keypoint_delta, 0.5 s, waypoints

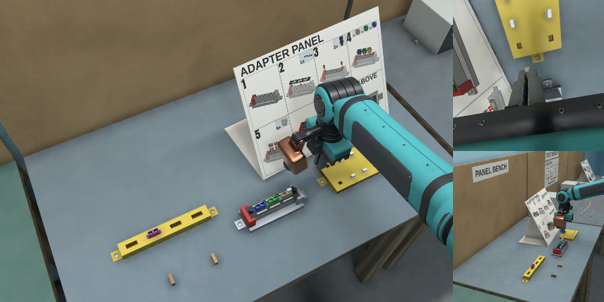R 225 898 594, 0 100 0, 46 0 -89, 5. Camera 965, 0 82 57, 100 0 0

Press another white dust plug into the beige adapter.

R414467427501500495497500504
